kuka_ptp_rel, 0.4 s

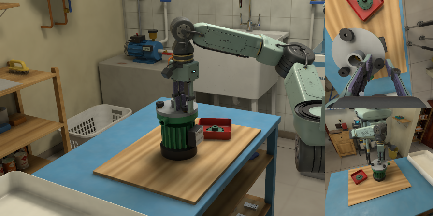R joints 75 109 -68 99 -67 107 -37, 651 -171 204, 0 0 -100, -93 38 0, 35. Torso joints 582. Base. Camera 170 943 676, 42 -83 -37, -90 -43 -6

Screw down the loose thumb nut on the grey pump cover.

PTP_REL {A1 -0.05, A2 0.10, A3 -0.02, A4 -0.12, A5 0.03, A6 -0.05, A7 -51.16}
